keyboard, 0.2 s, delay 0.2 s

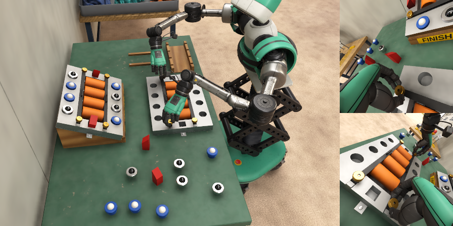R -45 1004 1322, -1 100 1, 21 1 -98, 18, tips 14 30 124, 24 64 126, 6 64 125, -10 40 64, -21 40 58. L 1 1003 984, -1 100 0, 61 1 79, 19, tips 16 -30 124, 24 -65 125, 6 -63 125, -10 -40 63, -21 -39 57. Base. Camera 1061, 0 70 72, 100 0 0

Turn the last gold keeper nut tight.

R> e19 x15 thumb 1 0 1 ring 0 0 -1 little 0 0 -1 L> d1 e19 x15 index 0 1 0 ring 0 0 -3 little 0 0 -1
